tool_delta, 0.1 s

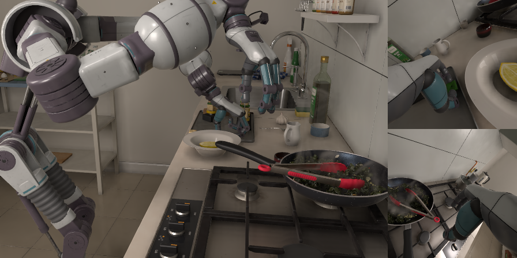R 148 211 846, -3 100 -2, 39 -1 -92, 76, tips 21 10 153, 30 106 155, 5 106 155. L 144 478 1325, 1 100 -8, -99 3 16, 14, tips 24 -34 133, 26 -80 135, 9 -55 79. Base. Camera 480, 0 32 95, 100 0 0

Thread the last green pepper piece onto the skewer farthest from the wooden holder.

R500500500500500500501t500500500i500501500m500499500 L499498470500500500486t500497498i501505498m500500500 B500500500
